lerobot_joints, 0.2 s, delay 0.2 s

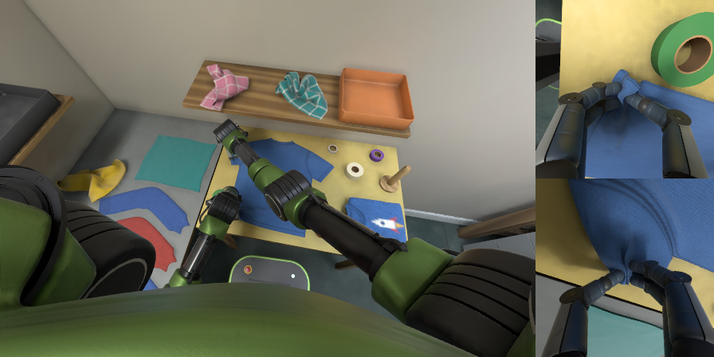R joints -43 46 36 -15 -44 -156, 605 243 15, 0 0 -100, -90 -44 0, 6, tips 0 -10 140, 12 14 143, -12 14 143. L joints -19 -29 130 -21 -67 -147, 338 175 15, 0 0 -100, 98 20 0, 5, tips 0 10 139, 12 -12 143, -12 -12 142. Torso joints 595. Base. Camera 96 10 801, 45 6 -89, 13 -99 0
{"right_j1.pos": -43.1, "right_j2.pos": 46.2, "right_j3.pos": 35.9, "right_j4.pos": -15.3, "right_j5.pos": -44.2, "right_j6.pos": -155.7, "right_grip.pos": 5, "right_thumb_x.pos": 0.0, "right_thumb_y.pos": -10.0, "right_thumb_z.pos": 140.2, "right_index_x.pos": 11.5, "right_index_y.pos": 13.7, "right_index_z.pos": 143.4, "right_middle_x.pos": -11.5, "right_middle_y.pos": 13.6, "right_middle_z.pos": 143.4, "left_j1.pos": -18.5, "left_j2.pos": -28.6, "left_j3.pos": 129.7, "left_j4.pos": -21.0, "left_j5.pos": -66.5, "left_j6.pos": -147.5, "left_grip.pos": 4, "left_thumb_x.pos": 0.0, "left_thumb_y.pos": 10.1, "left_thumb_z.pos": 139.1, "left_index_x.pos": 11.5, "left_index_y.pos": -12.1, "left_index_z.pos": 142.5, "left_middle_x.pos": -11.5, "left_middle_y.pos": -12.4, "left_middle_z.pos": 142.5, "t1.pos": 595.1, "forward.pos": 0.0, "left.pos": 0.0, "turn_left.pos": 0.0}

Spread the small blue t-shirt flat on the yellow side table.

{"right_j1.pos": -43.1, "right_j2.pos": 46.2, "right_j3.pos": 35.7, "right_j4.pos": -15.3, "right_j5.pos": -44.1, "right_j6.pos": -155.7, "right_grip.pos": 29, "right_thumb_x.pos": 0.0, "right_thumb_y.pos": -25.9, "right_thumb_z.pos": 145.2, "right_index_x.pos": 11.5, "right_index_y.pos": 27.7, "right_index_z.pos": 146.7, "right_middle_x.pos": -11.5, "right_middle_y.pos": 28.5, "right_middle_z.pos": 146.6, "left_j1.pos": -18.7, "left_j2.pos": -28.8, "left_j3.pos": 129.7, "left_j4.pos": -21.1, "left_j5.pos": -66.4, "left_j6.pos": -147.2, "left_grip.pos": 10, "left_thumb_x.pos": 0.0, "left_thumb_y.pos": 16.4, "left_thumb_z.pos": 144.6, "left_index_x.pos": 11.5, "left_index_y.pos": -14.4, "left_index_z.pos": 145.6, "left_middle_x.pos": -11.5, "left_middle_y.pos": -13.4, "left_middle_z.pos": 144.5, "t1.pos": 595.3, "forward.pos": 0.0, "left.pos": 0.2, "turn_left.pos": 0.0}
